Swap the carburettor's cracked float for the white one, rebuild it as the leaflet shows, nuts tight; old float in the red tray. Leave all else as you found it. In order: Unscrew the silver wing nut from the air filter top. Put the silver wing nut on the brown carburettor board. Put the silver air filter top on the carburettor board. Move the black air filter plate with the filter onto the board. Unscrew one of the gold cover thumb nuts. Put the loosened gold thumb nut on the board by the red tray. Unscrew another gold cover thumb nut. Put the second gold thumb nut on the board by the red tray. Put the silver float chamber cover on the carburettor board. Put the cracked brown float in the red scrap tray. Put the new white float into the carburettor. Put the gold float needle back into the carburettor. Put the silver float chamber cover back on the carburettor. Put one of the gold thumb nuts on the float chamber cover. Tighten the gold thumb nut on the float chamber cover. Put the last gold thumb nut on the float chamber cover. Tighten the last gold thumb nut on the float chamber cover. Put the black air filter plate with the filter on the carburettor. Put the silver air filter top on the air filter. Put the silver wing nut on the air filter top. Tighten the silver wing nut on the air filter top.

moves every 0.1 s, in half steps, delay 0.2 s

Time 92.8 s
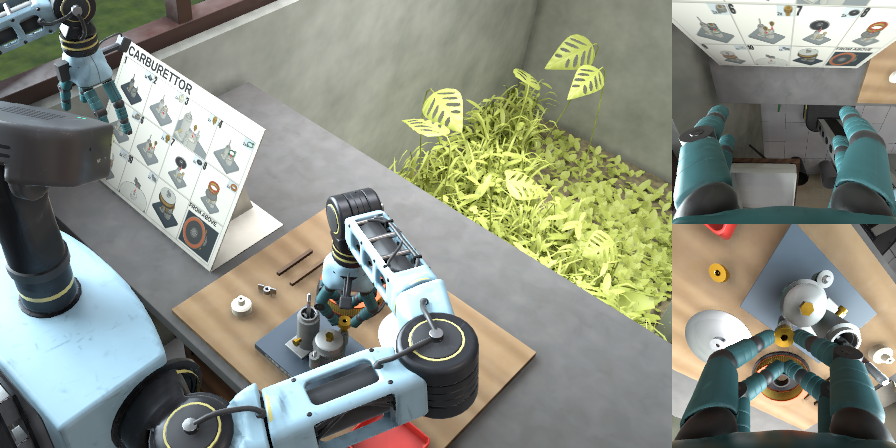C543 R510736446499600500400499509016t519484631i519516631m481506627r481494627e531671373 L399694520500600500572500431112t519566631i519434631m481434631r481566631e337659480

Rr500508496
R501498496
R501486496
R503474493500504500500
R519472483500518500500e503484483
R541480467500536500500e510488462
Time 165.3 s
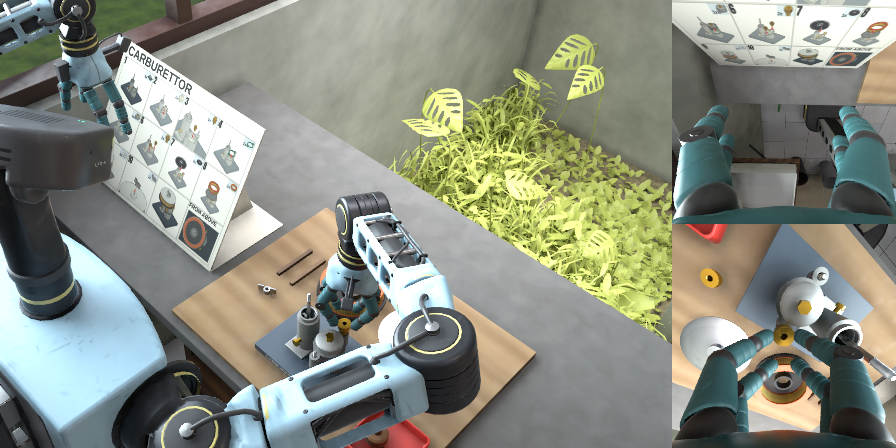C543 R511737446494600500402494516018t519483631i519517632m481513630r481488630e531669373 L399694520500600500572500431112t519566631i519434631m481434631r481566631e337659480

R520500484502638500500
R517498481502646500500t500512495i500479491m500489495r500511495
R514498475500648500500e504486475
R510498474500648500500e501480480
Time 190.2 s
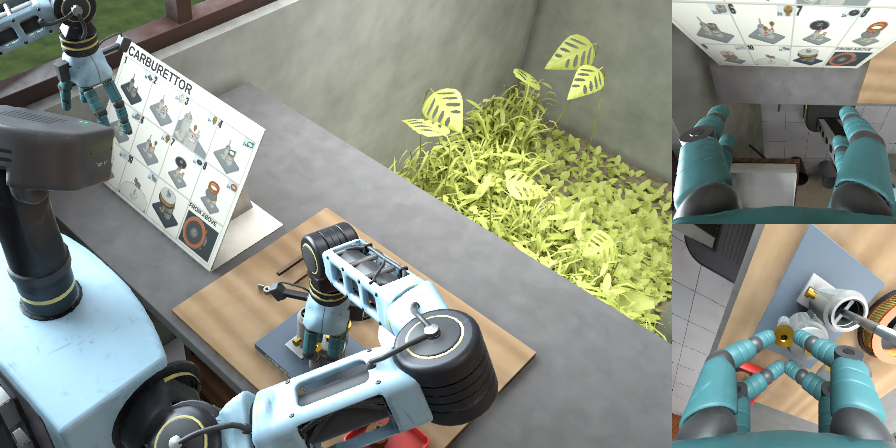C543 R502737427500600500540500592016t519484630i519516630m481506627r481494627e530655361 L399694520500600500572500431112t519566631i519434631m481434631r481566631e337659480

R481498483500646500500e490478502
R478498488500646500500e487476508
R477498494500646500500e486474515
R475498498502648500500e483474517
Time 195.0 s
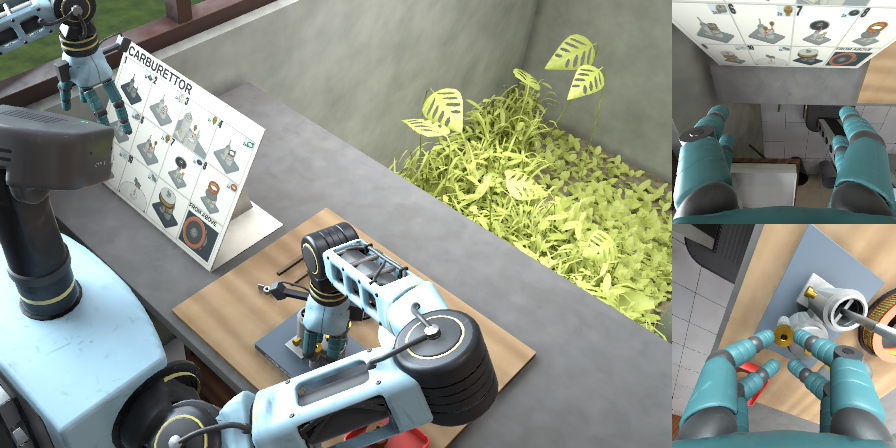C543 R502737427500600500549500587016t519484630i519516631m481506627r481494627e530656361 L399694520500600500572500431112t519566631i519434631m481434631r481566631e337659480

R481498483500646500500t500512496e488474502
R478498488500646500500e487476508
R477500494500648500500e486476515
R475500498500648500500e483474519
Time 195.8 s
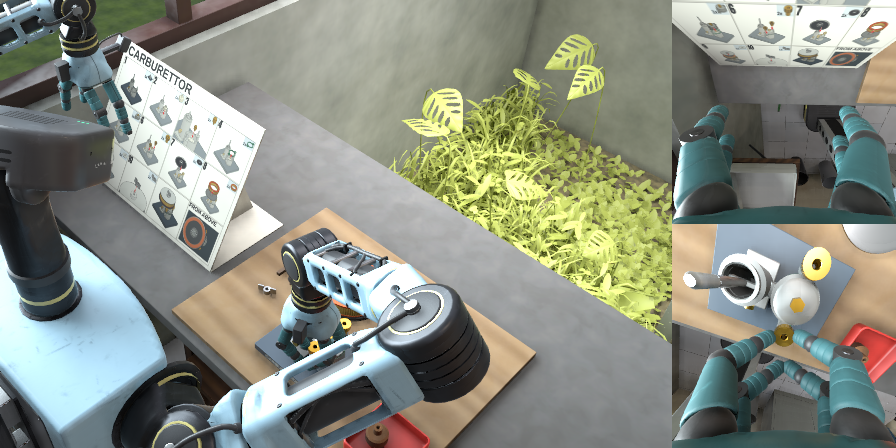C543 R495737425500600500583500444016t518484631i519516631m481506628r481494628e525647364 L399694520500600500572500431112t519566631i519434631m481434631r481566631e337659480

Rt500497500i500503500m500503500r500497500
Rt500495500i500505500m500505500r500495500
Rt500494500i500506500m500510502r500490502
Rt500496500i500503500m500511502r500489502
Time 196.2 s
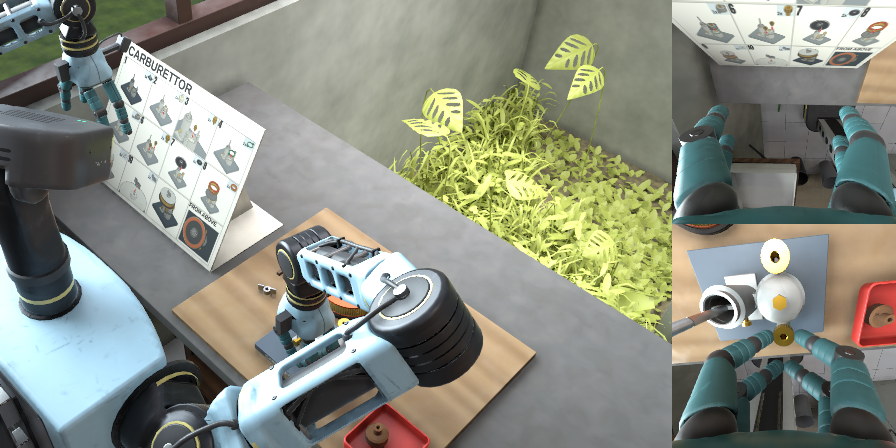C543 R494737426500600500564500423022t518481631i519519631m481509628r481491628e524645366 L399694520500600500572500431112t519566631i519434631m481434631r481566631e337659480

Rt500499500m500510502r500491502
R501498496500492500500t500501500r500494502
R507498491500452500500m500504501r500496501
R512498488500404500500
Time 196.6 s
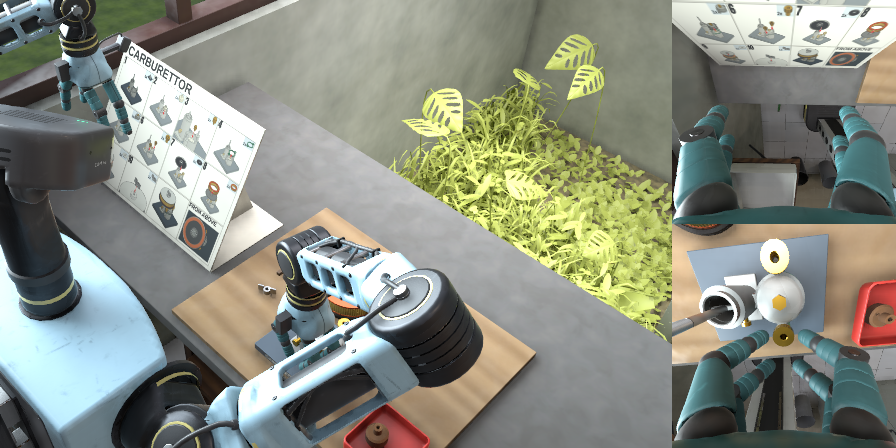C543 R494737426500600500567500426028t518478631i519522631m481520630r481480631e524645366 L399694520500600500572500431112t519566631i519434631m481434631r481566631e337659480

R518500489500368500500e519526479
R523500490498356500500e517526481
R524500496498354500500e516526485
R522500500500354500500e516528487
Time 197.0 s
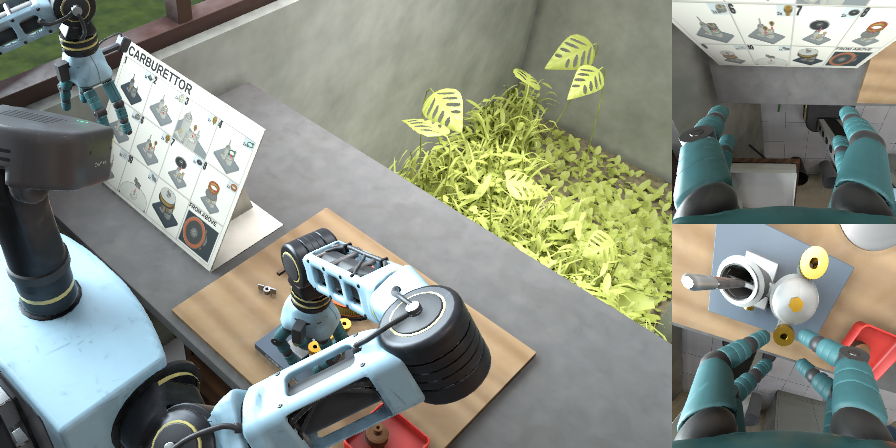C543 R497737424500600500598500481028t518478631i519522631m481521631r481478631e527649362 L399694520500600500572500431112t519566631i519434631m481434631r481566631e337659480

R523500504500352500500e513526492
R520500509500352500500t500504500i500495500m500496500r500505500e510524498
R517500515500352500500i500495500e509522505
R511500518500360500500t500504500i500499500e506520511
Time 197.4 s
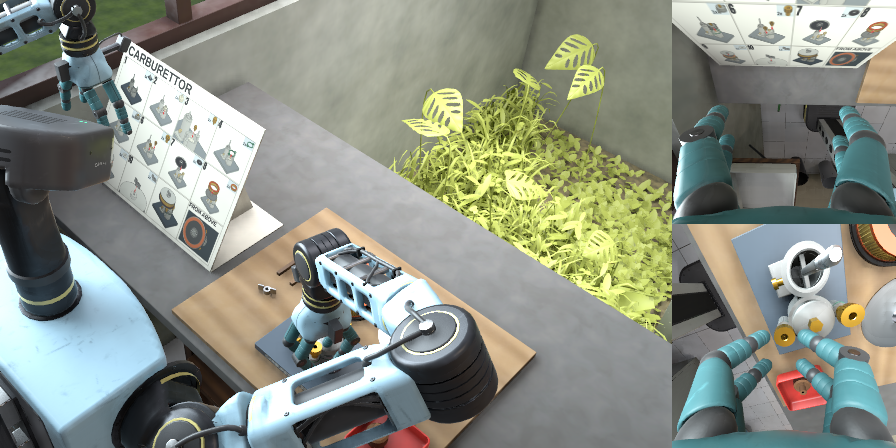C543 R501737425500600500577500564024t518479631i519520631m481521631r481479631e529654360 L399694520500600500572500431112t519566631i519434631m481434631r481566631e337659480

R507500515500396500500t500504500i500502500m500496500r500504500
R503500506500448500500t500501499i500497499m500498499r500502499
R499500492500524500500t500505498i500489497m500492497r500509497
R495500483500588500500t500510496i500482494m500485494r500515494e497488494
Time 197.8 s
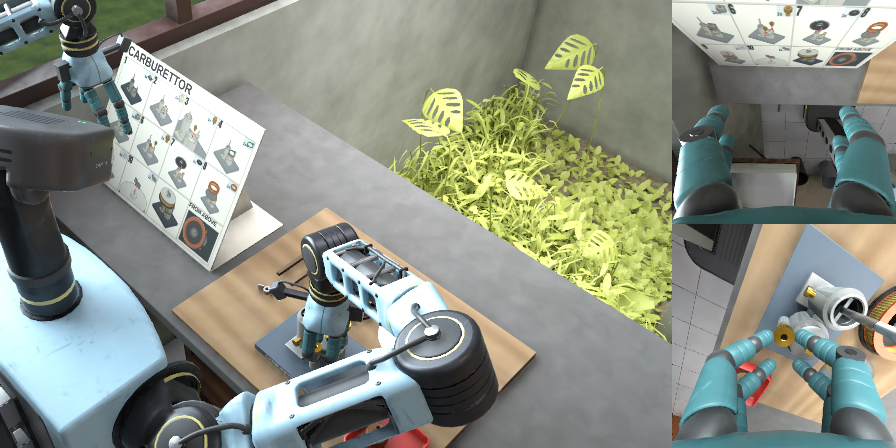C543 R502737428500600500521500598020t518483631i519519631m481516630r481484631e530656361 L399694520500600500572500431112t519566631i519434631m481434631r481566631e337659480

R490498479500630500500t500512495i500481492m500484493r500516493e495480493
R484498478500644500500t500512496i500481492m500488495r500512495e491476495
R481498483500648500500i500481492e490478502
R478498488502648500500e487476506
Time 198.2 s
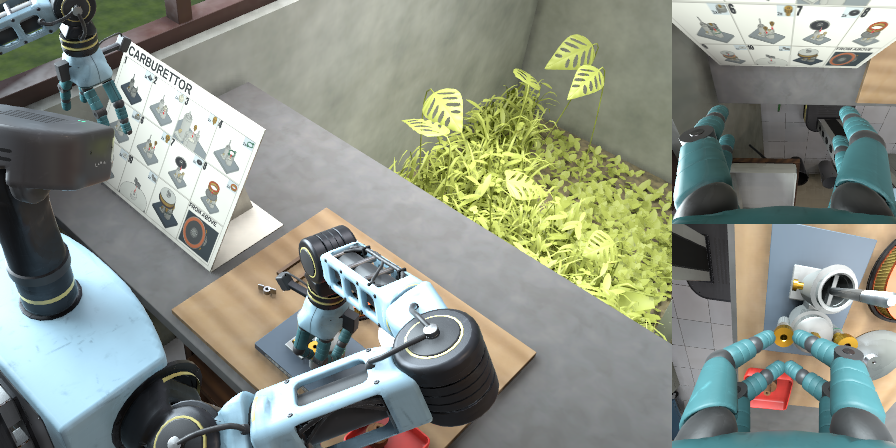C543 R501737426500600500575500567016t518484630i519516630m481506627r481494627e529654360 L399694520500600500572500431112t519566631i519434631m481434631r481566631e337659480

R476498492500648500500e486474513
R475498498500646500500e483474519
R478498502500646500500e482474523
R479500508502640500500t500509497i500485495m500494498r500506498e480474526
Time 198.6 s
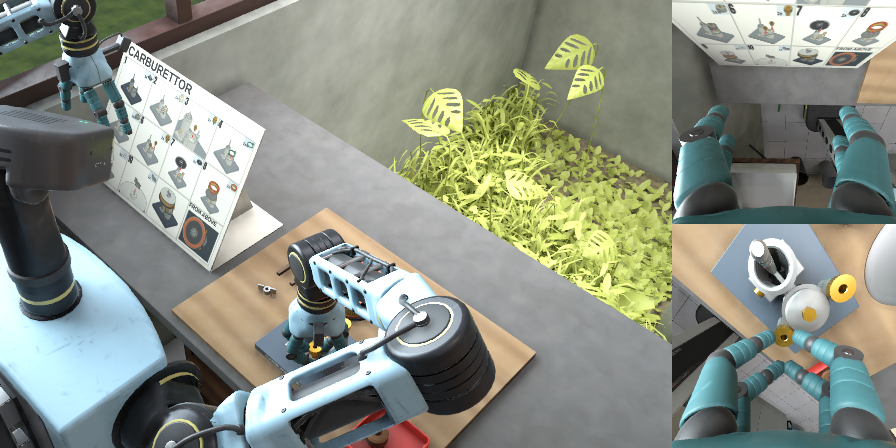C543 R496737425500600500596500473015t518484630i519516630m481506627r481495627e527649362 L399694520500600500572500431112t519566631i519434631m481434631r481566631e337659480

R487498504502604500500t500503499i500495498m500498499r500502499e483480519
R492498501500554500500t500499500i500501500m500501500r500499500
R503498493500476500500t500497500i500503500m500503500r500497500
R512500488500412500500t500496500i500504500m500504500r500496500
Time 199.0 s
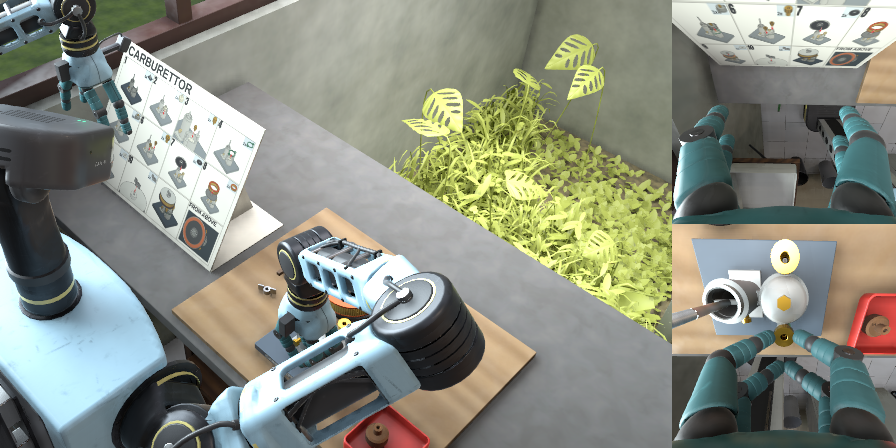C543 R494737426500600500568500427018t518483631i519517631m481507627r481494628e524646365 L399694520500600500572500431112t519566631i519434631m481434631r481566631e337659480

R520500486500370500500e520528476
R523500490500356500500m500506501r500493501e519528479
R524500496500354500500m500508502r500491502e515526483
R523500502500354500500t500499500i500501500m500509503r500491503e516526487
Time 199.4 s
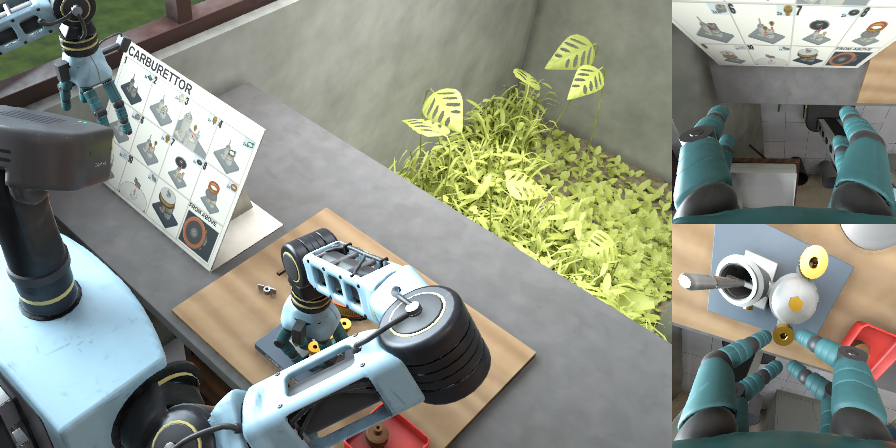C543 R497737424500600500600500492025t518479631i519521631m481513628r481488628e527649362 L399694520500600500572500431112t519566631i519434631m481434631r481566631e337659480

R523500506500352500500r500493502e513526494
R520498509500352500500t500504501i500496500m500500502r500501502e510524500
R516500513500352500500e509522505
R511500518500360500500i500500501m500497501e506520511
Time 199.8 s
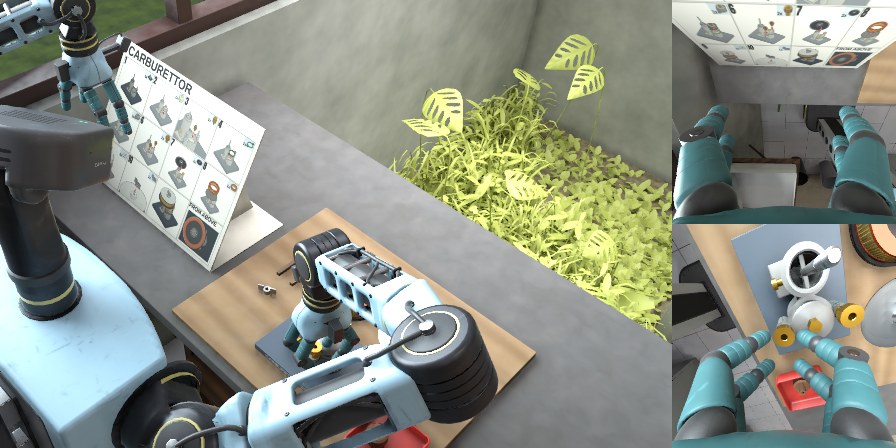C543 R501737425500600500577500564023t518479631i519519630m481519630r481481630e529654360 L399694520500600500572500431112t519566631i519434631m481434631r481566631e337659480

R506500513500396500500t500501500i500499500m500499500r500501500
R503500506500448500500t500505497i500492497m500493497r500507497
R499500492500524500500t500510496i500485494m500486494r500514494
R495500483500588500500t500512495i500481492m500483493r500517492e495488495
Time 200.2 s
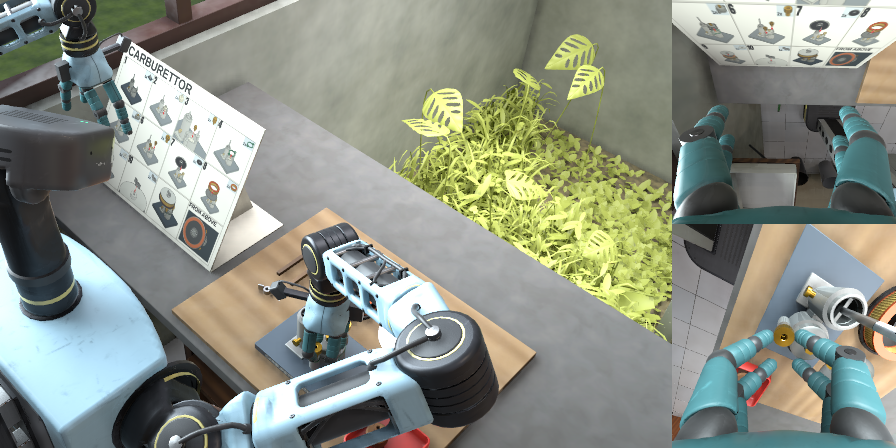C543 R502737428500600500521500598017t518483631i519517630m481514630r481487630e530657361 L399694520500600500572500431112t519566631i519434631m481434631r481566631e337659480

R488498480500630500500m500488495e493480493
R484498480500644500500t500512496i500481493m500492497e491476497
R481498483500648500500e490478502
R478498488500648500500e489476506
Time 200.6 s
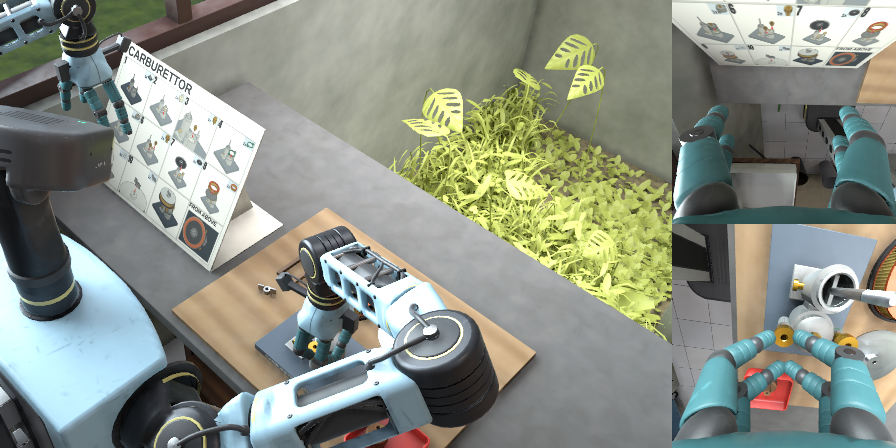C543 R500737425500600500581500558016t518484630i519516630m481506627r481494627e529654360 L399694520500600500572500431112t519566631i519434631m481434631r481566631e337659480

R476498492500648500500i500481492e486476513
R477498498500646500500e483474519
R478500502500648500500e482472523
R479500506502640500500t501509496i500486494m500494497r500506497e480474526
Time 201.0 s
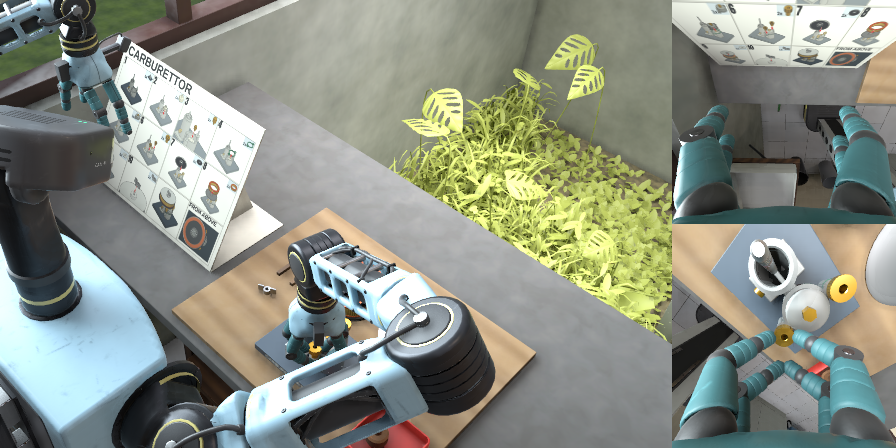C543 R497737425500600500599500484016t518484631i519516631m481506627r481494627e527650362 L399694520500600500572500431112t519566631i519434631m481434631r481566631e337659480

R487500506502604500500t500503499i500495498m500498499r500502499e485480519
R495498505t500499500i500501500m500501500r500499500
R506498499500488500500t500497500i500504500m500503500r500497500
R511498492500434500500t500495500i500505500m500505500r500495500
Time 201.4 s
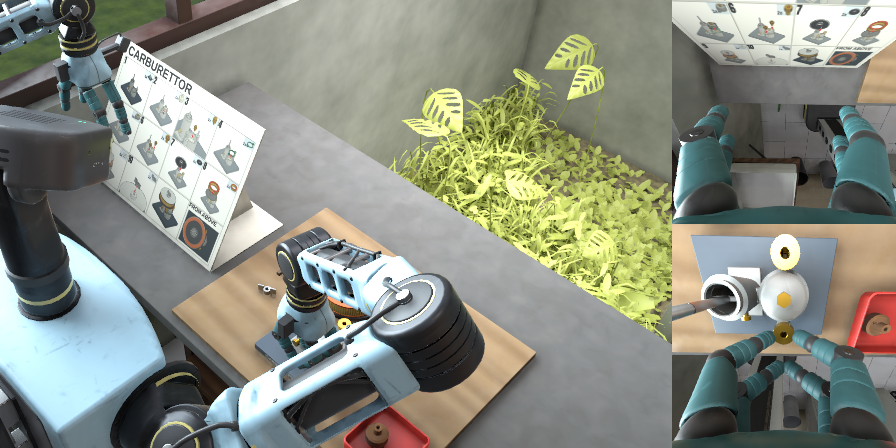C543 R494737426500600500568500427019t518483631i519518631m481507627r481493627e524646365 L398694520500600500572500431112t519566631i519434631m481434631r481566631e337659480

R514500487500400500500
R516500487500388500500t501504501i500496501m500506504r500494504e515522481
R517500491500386500500t501504501i500496501m500504504e513520484
R518498497500390500500t501505500i500496500e510518488
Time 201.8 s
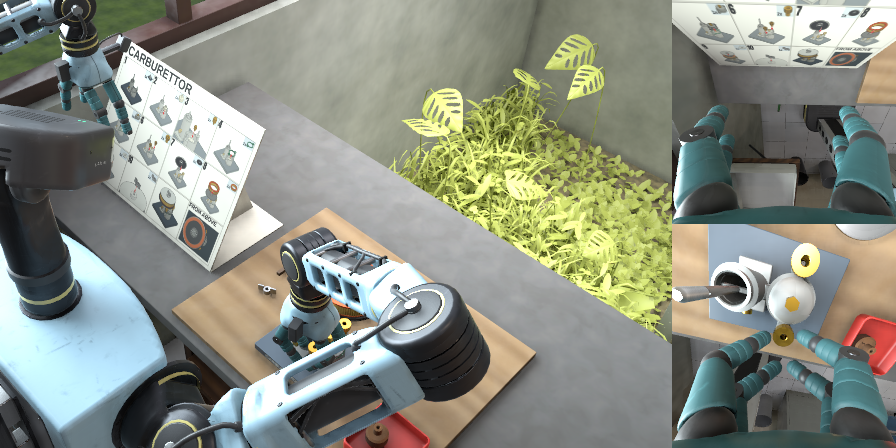C543 R496737425500600500594500467025t518480631i519521631m481512628r481488628e527649362 L399694520500600500572500431112t519566631i519434631m481434631r481566631e337659480

R514498498500418500500t500502499i500498499m500501500r500499501
R510500498500450500500t500506497i500491496m500493497r500507497
Rt500511495i500484493m500485493r500514493
R500500498500492500500t500513495i500481492m500483492r500516492
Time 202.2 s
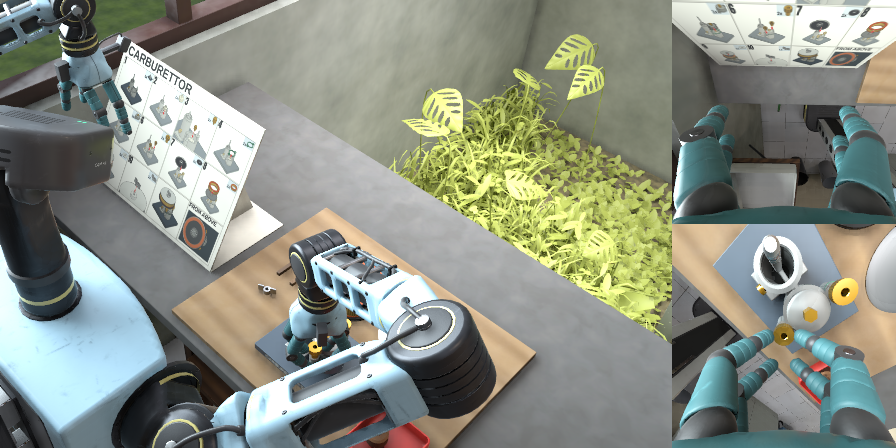C543 R499737424500600500598500521017t519483631i519517630m481512629r481489629e528652360 L399694520500600500572500431112t519566631i519434631m481434631r481566631e337659480

R500498498t500508498i500488496m500494498r500505498
Rt500504499i500493498m500502501r500498501
hold
R498498498500508500500
R493500497500540500500
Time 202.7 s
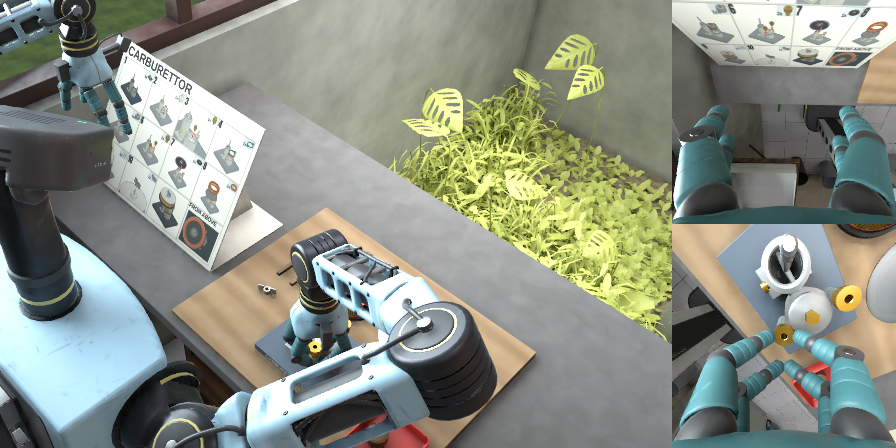C543 R499737424500600500597500522017t519484631i519517631m481508628r481492628e528652360 L399694520500600500572500431112t519566631i519434631m481434631r481566631e337659480

R487500496500576500500
R484500499502602500500e488480512
R482500501502612500500t500506498i500490497m500498500r500502500e485476517
R483498505500614500500t500508498i500488496m500496499r500504499e481474521
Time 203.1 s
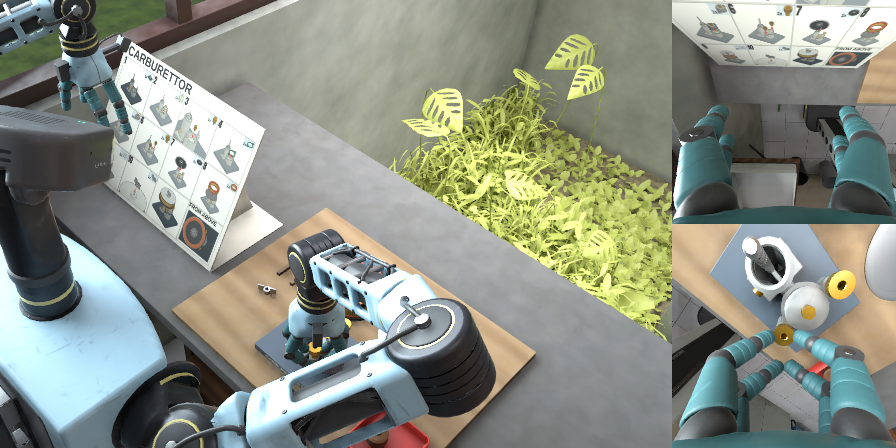C543 R497737424500600500598500478017t518483631i519517631m481508628r481492628e528650362 L399694520500600500572500431112t519566631i519434631m481434631r481566631e337659480

R485498507500608500500t500509497i500487495m500495498r500505498e483478521
R491498506500576500500t501510496i500485494m500493497r500507497
R499500504500540500500t501511496i500483493m500492496r500508496
Rt501511495i500482492m500492495
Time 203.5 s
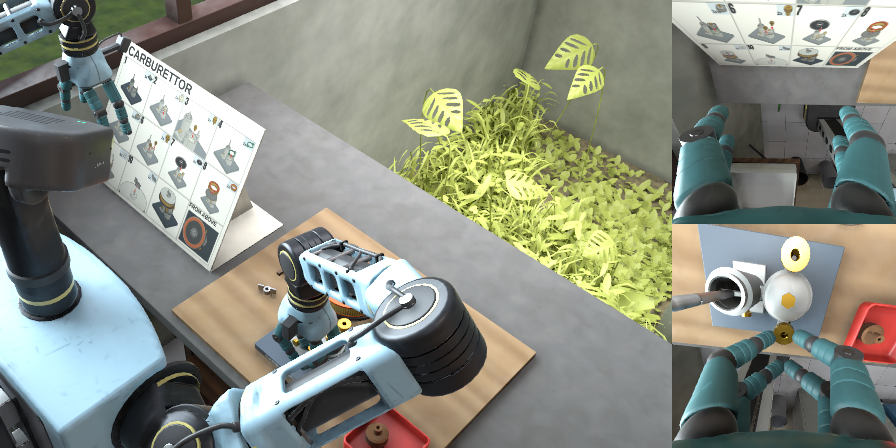C543 R494737425500600500572500431016t518484631i519516631m481506628r481493628e525646365 L398694520500600500572500431112t519566631i519434631m481434631r481566631e337659480

R502500498r500508496
Rm500492496
Rt500508497i500487495m500494497r500506497
Rt500503499i500496499m500498499r500502499
Rt500499500i500501500m500501500r500499500
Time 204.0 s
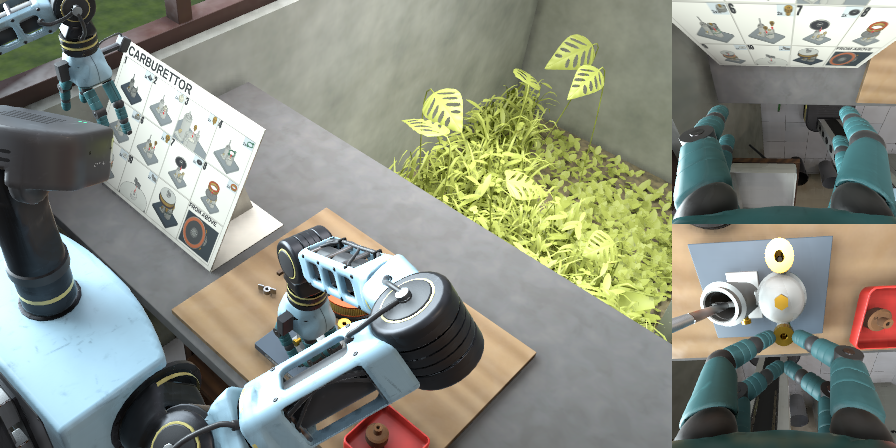C543 R494737426500600500568500427017t518483630i519517631m481506627r481493628e524646365 L399694520500600500572500431112t519566631i519434631m481434631r481566631e337659480

Rt500497500i500503500m500503500r500497500
Rt500496500i500505500m500505500r500495500
Rm500504500
Ri500502500m500507501r500493501
Rm500508502r500492502
R499498496502494500500m500508503r500492503
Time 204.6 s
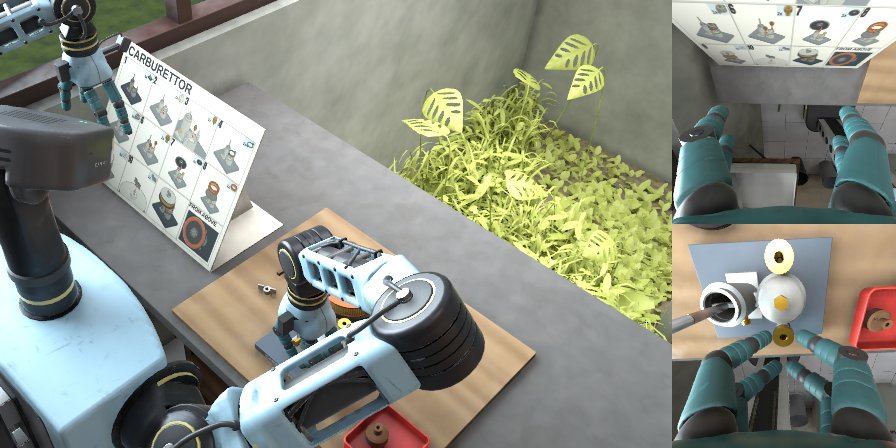C543 R494737426500600500568500427026t518479630i519521631m481512628r481488628e524646365 L399694520500600500572500431112t519566631i519434631m481434631r481566631e337659480

R505498493502456500500t501499500i500501500m500507502r500493502
R510498488500414500500t501503501i500496501m500499502r500501502
R516500487500382500500e517524481
R519500491500376500500t500504500i500496500e515522483
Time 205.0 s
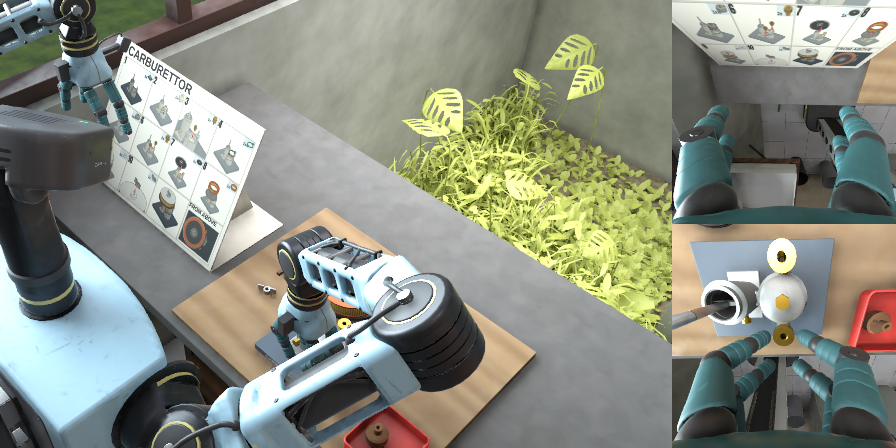C543 R495737425500600500583500444026t519479631i519521631m481519630r481481630e526648364 L399694520500600500572500431112t519566631i519434631m481434631r481566631e337659480

R515500495500406500500t500501500m500499500r500501500
R508500497500452500500t500506498i500490497m500491497r500509497
R496500499500524500500t500514495i500479491m500480491r500520491
R486500500500584500500t500520490i500469483m500471484r500529484e488484514
